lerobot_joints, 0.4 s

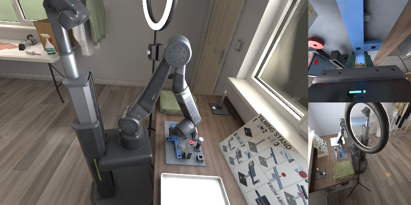R joints 19 33 118 50 48 -139, 338 -6 28, 11 56 -82, -98 18 0, 25. Torso joints 366. Base. Camera 32 -608 743, 19 79 -59, 98 -19 6
{"j1.pos": 18.8, "j2.pos": 32.9, "j3.pos": 117.6, "j4.pos": 50.1, "j5.pos": 47.6, "j6.pos": -138.9, "grip.pos": 23, "t1.pos": 366.0, "forward.pos": 0.0, "left.pos": 0.0, "turn_left.pos": 0.0}

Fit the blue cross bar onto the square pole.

{"j1.pos": 18.4, "j2.pos": 28.4, "j3.pos": 117.5, "j4.pos": 47.2, "j5.pos": 50.5, "j6.pos": -134.0, "grip.pos": 0, "t1.pos": 366.0, "forward.pos": 0.0, "left.pos": 0.0, "turn_left.pos": 0.0}
